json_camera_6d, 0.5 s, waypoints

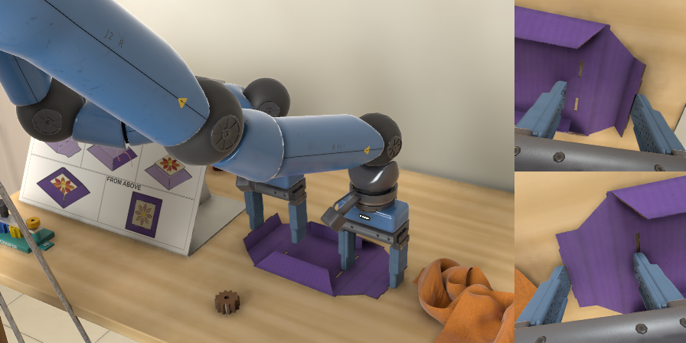R 177 150 1177, 6 87 48, -80 -25 55, 74. L 33 92 1266, 9 88 46, -79 -21 57, 75. Base. Camera 710, -7 -88 -47
{"right": {"position": [0.177, 0.150, 1.177], "rotation": [-0.597, 0.417, -0.685, -0.800, -0.248, 0.546], "gripper": 0.074}, "left": {"position": [0.033, 0.092, 1.266], "rotation": [-0.601, 0.416, -0.683, -0.794, -0.212, 0.570], "gripper": 0.075}, "base": [0.000, 0.000, 0.000]}

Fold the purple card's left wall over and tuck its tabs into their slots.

{"right": {"position": [0.176, 0.155, 1.180], "rotation": [-0.601, 0.414, -0.684, -0.797, -0.244, 0.552], "gripper": 0.075}, "left": {"position": [0.052, 0.102, 1.256], "rotation": [-0.603, 0.415, -0.682, -0.792, -0.203, 0.576], "gripper": 0.075}, "base": [0.000, 0.000, 0.000]}
